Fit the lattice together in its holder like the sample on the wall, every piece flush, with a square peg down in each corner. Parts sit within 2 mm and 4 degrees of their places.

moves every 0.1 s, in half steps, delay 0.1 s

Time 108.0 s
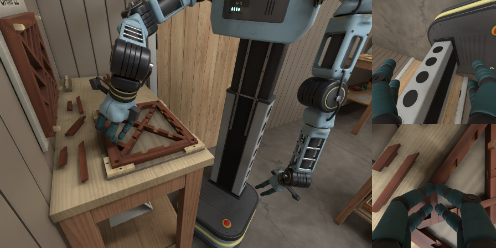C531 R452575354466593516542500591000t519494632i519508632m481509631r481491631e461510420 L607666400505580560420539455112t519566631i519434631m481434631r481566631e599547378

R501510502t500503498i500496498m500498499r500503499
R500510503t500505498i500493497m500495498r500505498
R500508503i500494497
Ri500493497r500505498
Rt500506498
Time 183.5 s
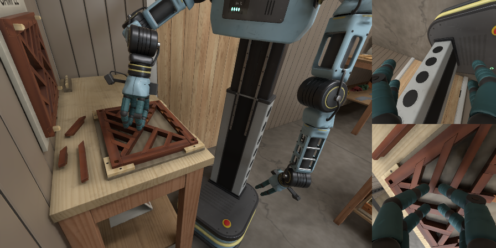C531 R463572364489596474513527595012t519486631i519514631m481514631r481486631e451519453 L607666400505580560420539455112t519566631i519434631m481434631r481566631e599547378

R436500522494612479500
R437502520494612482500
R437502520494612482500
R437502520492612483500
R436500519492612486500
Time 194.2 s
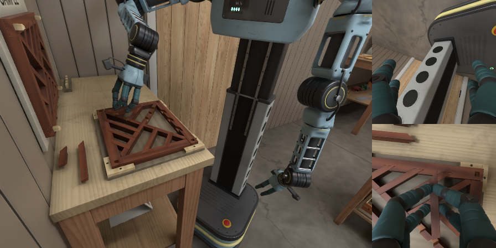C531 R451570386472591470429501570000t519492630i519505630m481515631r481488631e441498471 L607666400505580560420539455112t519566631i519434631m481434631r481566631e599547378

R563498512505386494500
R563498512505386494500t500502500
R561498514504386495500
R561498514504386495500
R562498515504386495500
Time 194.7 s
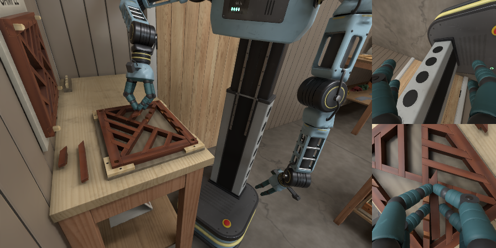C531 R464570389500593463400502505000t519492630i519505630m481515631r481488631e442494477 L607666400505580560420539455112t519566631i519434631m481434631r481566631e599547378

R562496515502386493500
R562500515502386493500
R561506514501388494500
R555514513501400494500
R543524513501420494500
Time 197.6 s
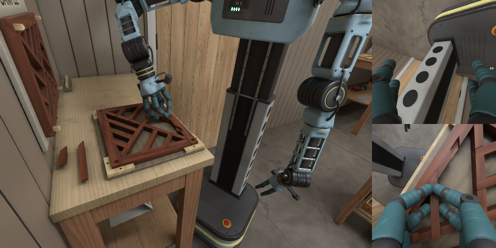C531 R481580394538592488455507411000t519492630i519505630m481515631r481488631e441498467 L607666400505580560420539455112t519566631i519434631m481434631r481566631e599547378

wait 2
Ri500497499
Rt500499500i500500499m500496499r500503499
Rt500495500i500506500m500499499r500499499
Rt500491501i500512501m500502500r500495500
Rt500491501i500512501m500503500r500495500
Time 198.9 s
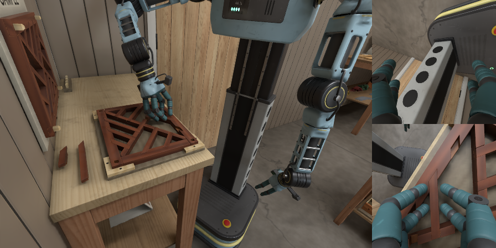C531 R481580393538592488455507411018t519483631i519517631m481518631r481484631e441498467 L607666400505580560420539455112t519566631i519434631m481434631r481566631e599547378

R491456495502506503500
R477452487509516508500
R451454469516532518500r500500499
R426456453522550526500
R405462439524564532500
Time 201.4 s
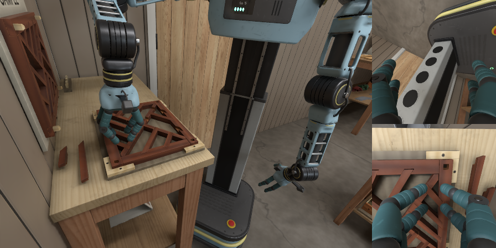C531 R460570348494600497413493452018t519483631i519517631m481518631r481482631e439495419 L611666407493580560431539439112t519566631i519434631m481434631r481566631e608547385

hold
hold
hold
R497498499
R482490491
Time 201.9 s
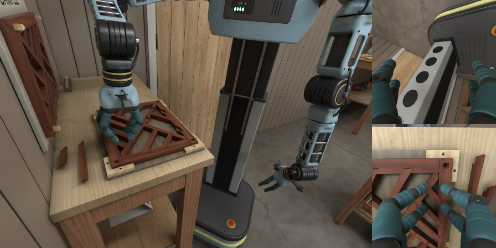C531 R460570348494600497413493452018t519483631i519517631m481518631r481482631e439495419 L611666407493580560431539439112t519566631i519434631m481434631r481566631e608547385

R459486480
R422498458
R393518443
R393538443
R414546455
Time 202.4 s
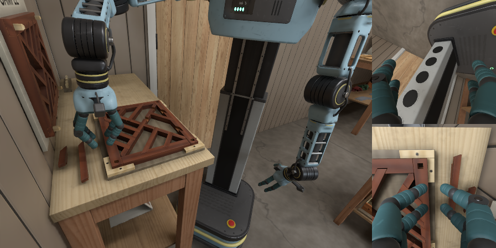C531 R444572340494600497413494452018t519483631i519517631m481518631r481482631e442495414 L611666407493580560431539439112t519566631i519434631m481434631r481566631e608547385

R450534475
R478518491
R495506498
hold
hold
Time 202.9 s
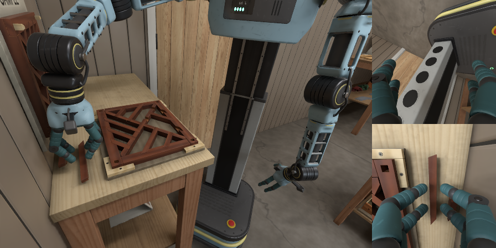C531 R438576336494600497413493452018t519483631i519517631m481518631r481482631e445497411 L611666407493580560431539439112t519566631i519434631m481434631r481566631e608547385

hold
R501512502
R502526504
R502534504
R504534503
R503526501
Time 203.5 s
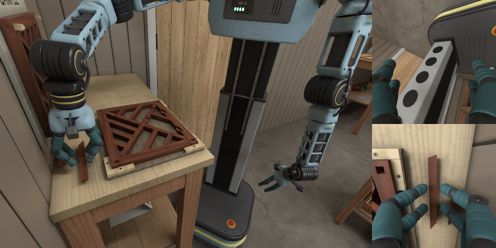C531 R438581336494600497413493452018t519483631i519517631m481518631r481482631e446500410 L611666407493580560431539439112t519566631i519434631m481434631r481566631e608547385

R501518502t500505500i500495500m500494500r500504501
R501510502
R501506502t500505500i500495500
Rt500501500i500499500m500494500r500505500
Rm500499500r500503500
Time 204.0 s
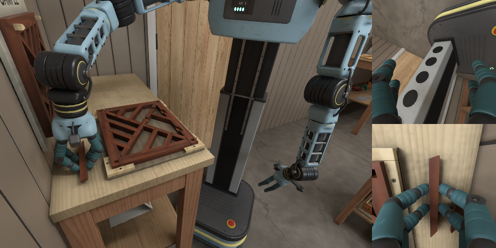C531 R438584336494600497413493452011t519486631i519514632m481513632r481485632e447501409 L611666407493580560431539439112t519566631i519434631m481434631r481566631e608547385

Rt500505498i500493497m500493497r500507497
Rt500509497i500486495m500487494r500512495
R501494502t500512495i500482492m500482491r500517492
R501484502
R501472502
R504464503
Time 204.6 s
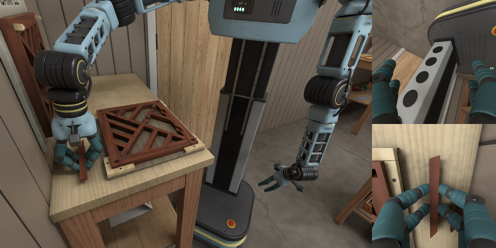C531 R438583336494600497413493452008t519488631i519513631m481512631r481487631e447501409 L611666407493580560431539439112t519566631i519434631m481434631r481566631e608547385

R502462504t500510496
R503466501
R501478502
hold
hold
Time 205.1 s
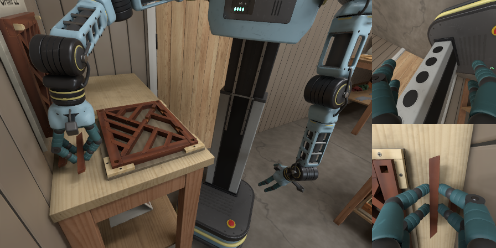C531 R438577336494600497413493452008t519488631i519513631m481512631r481487631e445498411 L611666407493580560431539439112t519566631i519434631m481434631r481566631e608547385

hold
R509486509500514500500
R518476518500530500500
R533470533499560498500
R546474549499584498500
R556482562498600496500
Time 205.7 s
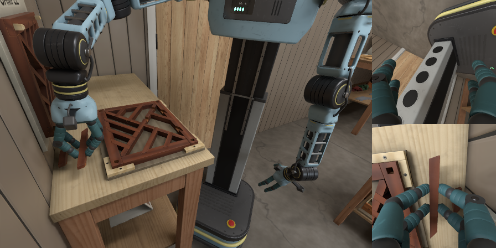C531 R441573339493600497405493471008t519488631i519513631m481512631r481487631e442496415 L611666407493580560431539439112t519566631i519434631m481434631r481566631e608547385

R560490569498608496500
R564494573498612496500
R565496575500614496500
R566498577500614496500
R566498577501614497500
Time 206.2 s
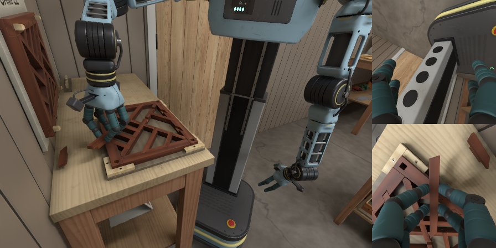C531 R452571352494600500408495538008t519488631i519513631m481512631r481487631e438496424 L611666407493580560431539439112t519566631i519434631m481434631r481566631e608547385

R567498579501614497500
R569498580501614497500e490500540
R571498583501614497500 Le500500500
R573500583503612496500
R573506583503612496500
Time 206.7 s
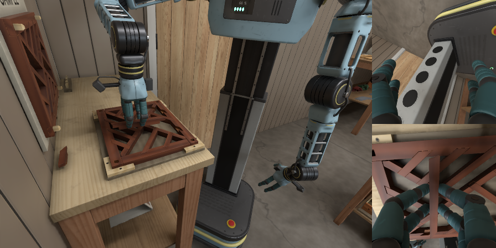C531 R466571368497600502464497593008t519488631i519513631m481512631r481487631e435497433 L611666407493580560431539439112t519566631i519434631m481434631r481566631e609547385

R571512579503608496500
R560520564501590497500
R546524549501566497500
R527520529502538499500
R513512514502518499500
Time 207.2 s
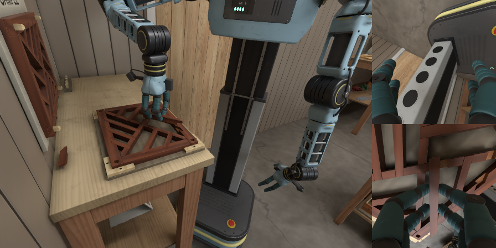C531 R479574383501600503536497593008t519488631i519513631m481512631r481487631e435500441 L611666407493580560431539439112t519566631i519434631m481434631r481566631e608547385

hold
hold
hold
R501504502
R501510502
R501514502
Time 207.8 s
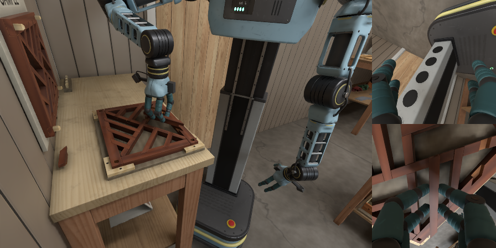C531 R480575384502600504540496592008t519488631i519513631m481512631r481487631e435500441 L611666407493580560431539439112t519566631i519434631m481434631r481566631e608547385

R501514502498500501500
R501514502
R502514504
R502514504
R501514502
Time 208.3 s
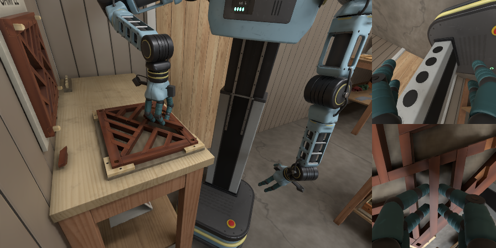C531 R480579384501600503540497592008t519488631i519513631m481512631r481487631e436501440 L611666407493580560431539439112t519566631i519434631m481434631r481566631e608547385

R501514502
R503512501
R503510501
R503508501
hold
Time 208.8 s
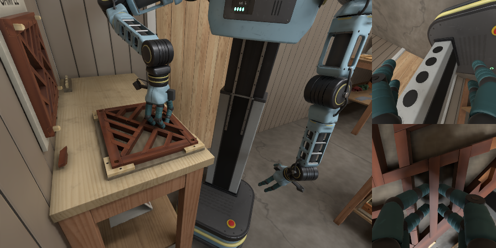C531 R480581384501600503540497592008t519488631i519512631m481512631r481487631e436502440 L611666407493580560431539439112t519566631i519434631m481434631r481566631e608547385

hold
Rm500484493
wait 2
Rt500505498i500492497m500492497r500509497
Rt500499500i500499500m500500499r500499500
Rt500498500i500502500m500502500r500498500
Rt500497500i500504500m500503500r500496500
Rm500503500
Rt500498500m500502500r500498500
R501498502i500501500m500502500
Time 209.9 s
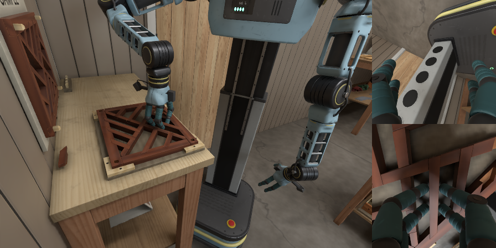C531 R480582384501600503540497592017t519484631i519517631m481516631r481483631e436503440 L611666407493580560431539439112t519566631i519434631m481434631r481566631e608547385

hold
R501490502
R501474502m500501500
R501468502
hold
hold
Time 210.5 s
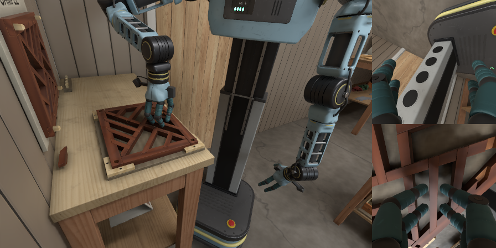C531 R480578384501600503540497592017t519483631i519517631m481517631r481483631e436501441 L611666407493580560431539439112t519566631i519434631m481434631r481566631e608547385

hold
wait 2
R503498501e505514506
Re510534517 Le500500500
Re519550526
Re524558531
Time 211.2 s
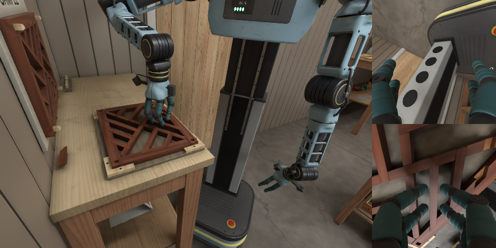C531 R480578384501600503540497592017t519483631i519517631m481517631r481483631e436503442 L611666407493580560431539439112t519566631i519434631m481434631r481566631e609547385

Re529562533 Le497500499
Re535564532
Re542568533
R501500502e549570532
Re552568530
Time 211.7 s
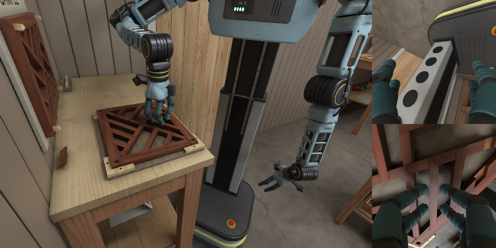C531 R480578384502600503540496592017t519483631i519517631m481517631r481483631e444519450 L611666407493580560431539439112t519566631i519434631m481434631r481566631e608547385

hold
hold
hold
hold
hold
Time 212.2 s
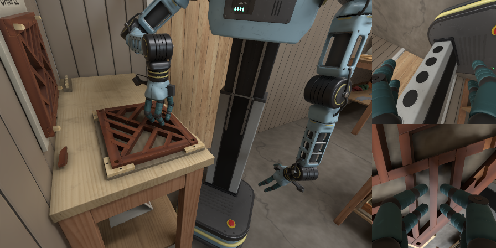C531 R480578384501600503540497592017t519483631i519517631m481517631r481483631e449524452 L611666407493580560431539439112t519566631i519434631m481434631r481566631e608547385

R499488498499514503500t500502500i500497499m500497499r500504499
R494476492498532505500t500505498i500492497m500491497r500509497e507510497
R475472476494562510500t500502500i500496499m500496499r500504499e514514491
R457476461491588513500t500505498i500492497m500492497r500509497e507510483 Le502500499
R437484448487606515500t500500501i500500501m500500501r500501500e504504476
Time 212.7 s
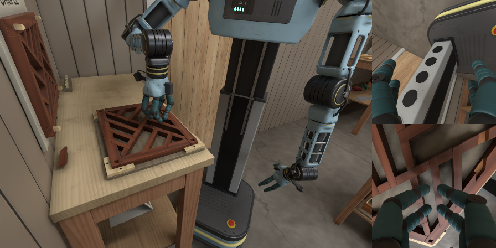C531 R477574380498600501564501577008t519487630i519511629m481512629r481489630e450526451 L611666407493580559431539439112t519566631i519434631m481434631r481566631e608547385

R428490442485614514500t500499501i500503502m500503502r500497502e496498469 Le495500498
R420496436482616513500r500495502e498498468
R417498433477618513500e494496465 Le491500495
R411498430475618512500e498496463
R407496427471616509500m500501500
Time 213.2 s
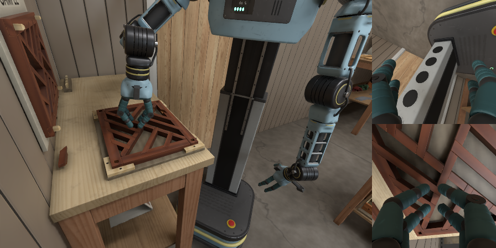C531 R462573368488599496598513512011t519486631i519514631m481514631r481486631e450525445 L611666407493580560431539439112t519566631i519434631m481434631r481566631e609547385

R402496425469616508500e503498456
R397498423466614508500e506498453
R394504422465614506500 Le495500498
R395510424464608504500
R409520435468588502500
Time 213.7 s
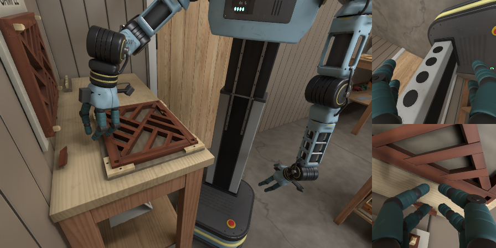C531 R438574351476596489568509427012t519486631i519514631m481515631r481486631e452526433 L611666407493580560431539439112t519566631i519434631m481434631r481566631e608547385

R429524450475564503500
R457520470484538503500
hold
R494502496495506503500
hold
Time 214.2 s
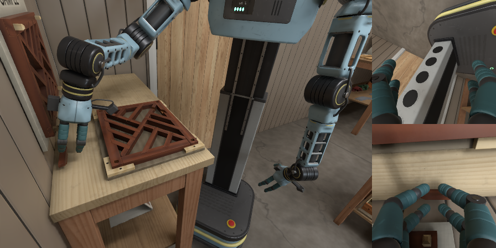C531 R429577344471595486544500410012t519486631i519514631m481515631r481486631e455526427 L611666407493580560431539439112t519566631i519434631m481434631r481566631e608547385

hold
R495512498
R488524494
R488530494
R495526498
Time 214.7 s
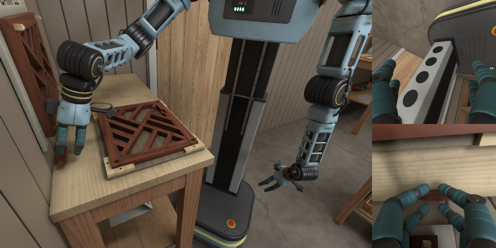C531 R427580343471595486544500410012t519486631i519514631m481515631r481486631e455527426 L611666407493580560431539439112t519566631i519434631m481434631r481566631e608547385

hold
R504508505
R511506508
R519506511r500499500
R525506515
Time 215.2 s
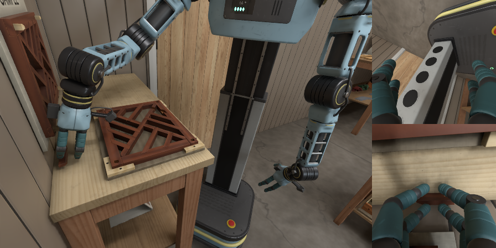C531 R427582343470594485544500410012t519486631i519514631m481514631r481486631e456527426 L611666407493580560431539439112t519566631i519434631m481434631r481566631e608547385

R529506515
R527504516r500499501
R527502514
R519500513
R513498509
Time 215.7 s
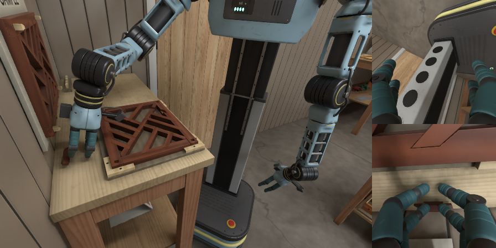C531 R433583346470594485544500410012t519486631i519514631m481514631r481485631e456529430 L611666407493580560431539439112t519566631i519434631m481434631r481566631e608547385

R506488504
R503478501
R500468500
R500464500
R501472502
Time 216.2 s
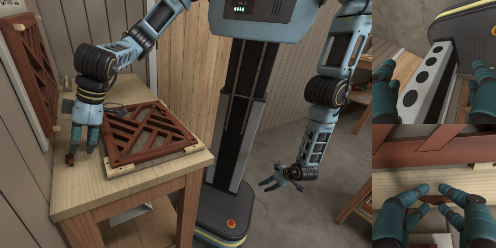C531 R434580346471594485544500410012t519486631i519514631m481514631r481485631e456529430 L611666407493580560431539439112t519566631i519434631m481434631r481566631e608547385

hold
R501492502
hold
hold
hold
R493506490499496498500t500505500i500495500m500495500r500506500
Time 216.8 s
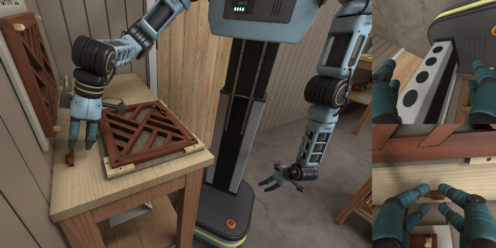C531 R434577346471595486544500410012t519486631i519514631m481514631r481485631e455528430 L611666407493580560431539439112t519566631i519434631m481434631r481566631e608547385

R488512479501494497500
R482518477502494495500t500505500i500495500m500495500r500506500
R482518482502496495500t500505500i500495500m500495500r500506500
R484518490502498495500t500505500i500495500m500495500r500506500
R488516493503500496500i500495500m500495500
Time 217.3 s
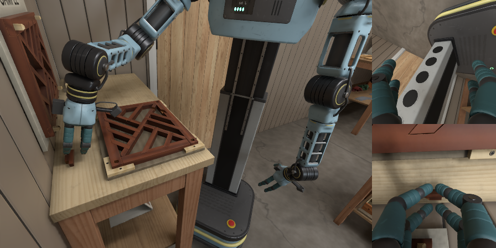C531 R431580343474595486546500411001t519492631i519509631m481509631r481491632e456527427 L611666407493580560431539439112t519566631i519434631m481434631r481566631e608547385

R492516497t500503499i500496498m500496499r500505498
R497516499t500505498i500493497m500494497r500507497
R498512501i500493497m500494497
R500508500r500507497
R504506503
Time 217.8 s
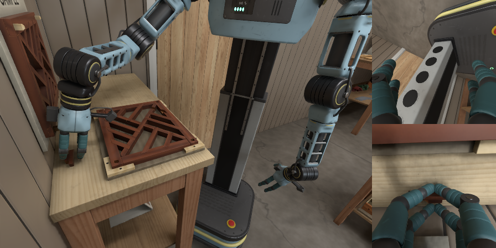C531 R429583342475596487546500411000t519495631i519507631m481507631r481495631e456527424 L611666407493580560431539439112t519566631i519434631m481434631r481566631e608547385

R506506504501500497500
R512506507503500492500r500506498
R519504511506500488500m500495498r500505498
R525502515509500482500t500503498i500494497
R525502515510500480500
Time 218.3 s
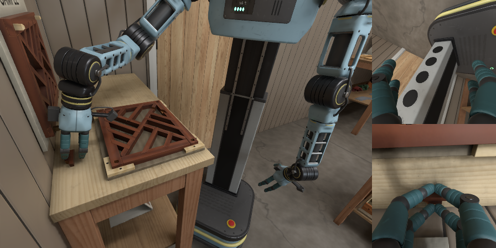C531 R430583342477597488546500411000t519495631i519507632m481507631r481495631e456527424 L611666407493580560431539439112t519566631i519434631m481434631r481566631e608547385

R525500515511500477500m500495498r500504498
R525500515512500479500m500496498
R525500515512498479500i500495498
R525500515511498481500t500503499r500504498
R521502512
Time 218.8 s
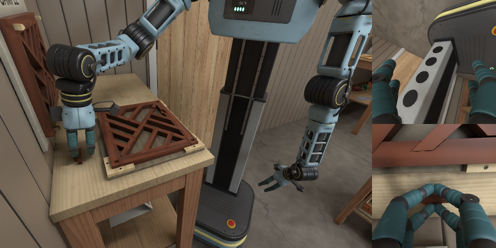C531 R436582345492600495547500411000t519494631i519506631m481507631r481495631e457526422 L611666407493580560431539439112t519566631i519434631m481434631r481566631e608547385

R516502510505500491500m500496498r500503498
R511498508
R505490506502500499500t500503499i500496498
R504478505496500506500m500497499
R504466503493500512500
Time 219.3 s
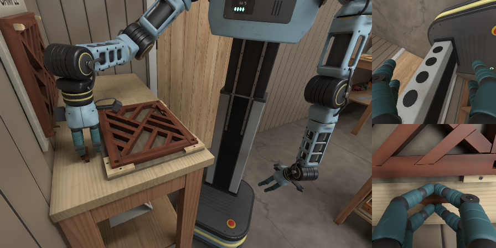C531 R438581346496600498547500412000t519494631i519507631m481507630r481494630e456526423 L611666407493580560431539439112t519566631i519434631m481434631r481566631e608547385

R504472503t500502499
R502482504496500506500
hold
hold
hold
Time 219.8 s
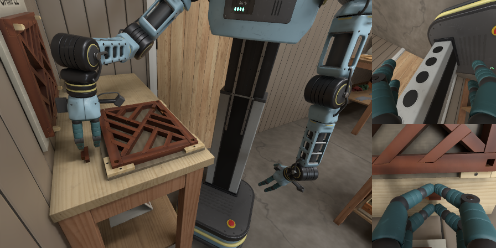C531 R438577347491599495547499412000t519494631i519507631m481507630r481494630e456526425 L611666407493580560431539439112t519566631i519434631m481434631r481566631e608547385

hold
R492510497i500496498
R482520495501498502500
R480528492502498499500
R484528494
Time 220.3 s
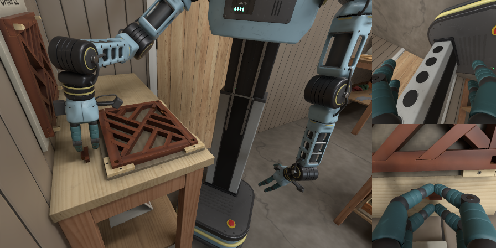C531 R436580346491599495547500412000t519494631i519507631m481507630r481494630e456526423 L611666407493580560431539439112t519566631i519434631m481434631r481566631e608547385

R492526497503500496500
R498522501503500496500
R504514503
R509506505
R510502506
